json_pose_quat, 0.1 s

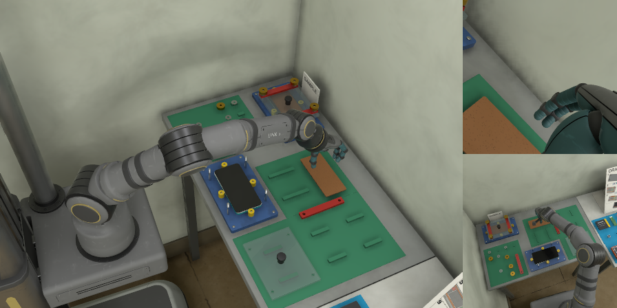R 636 9 865, 0 0 -100, 100 7 0, 54, tips 13 6 105, 18 72 106, 4 73 105. Base. Camera 89 -765 1923, 23 62 -75, 94 -35 0
{"arm": {"position": [0.636, 0.009, 0.865], "rotation": [0.002, 0.682, 0.732, 0.001], "gripper": 0.054, "thumb": [0.013, 0.006, 0.105], "index": [0.018, 0.072, 0.106], "middle": [0.004, 0.073, 0.105]}, "base": [0.000, 0.000, 0.000]}

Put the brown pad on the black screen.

{"arm": {"position": [0.636, 0.009, 0.842], "rotation": [0.002, 0.685, 0.729, 0.001], "index": [0.018, 0.073, 0.105], "middle": [0.004, 0.072, 0.106]}}
